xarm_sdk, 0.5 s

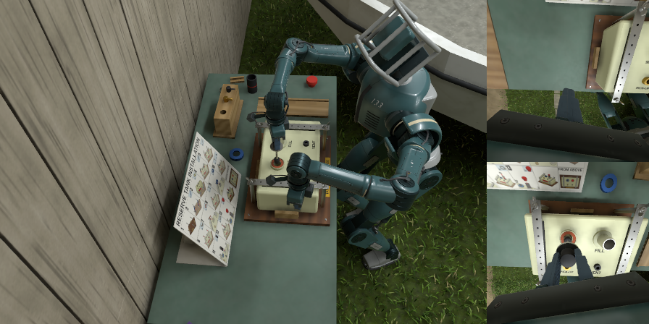R 484 41 276, 0 0 -100, -8 -100 0, 27. L 491 331 291, -1 0 -100, -51 -86 0, 0. Base. Camera 761 1151 1593, -8 -62 -78, -97 22 -8
right.set_servo_cartesian([483.7, 41.4, 275.6, -180.0, -0.2, -4.7])
right.set_gripper_position(205)
left.set_servo_cartesian([490.6, 330.7, 291.1, 179.8, 0.2, -30.9])
left.set_gripper_position(0)
base.move(0.0, 0.0, 0.0)

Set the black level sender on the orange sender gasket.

right.set_servo_cartesian([483.5, 41.6, 216.1, -179.9, -0.2, -4.7])
right.set_gripper_position(1)
left.set_servo_cartesian([490.7, 331.0, 291.0, 179.8, 0.2, -31.0])
left.set_gripper_position(1)
base.move(-0.1, 0.0, 0.0)
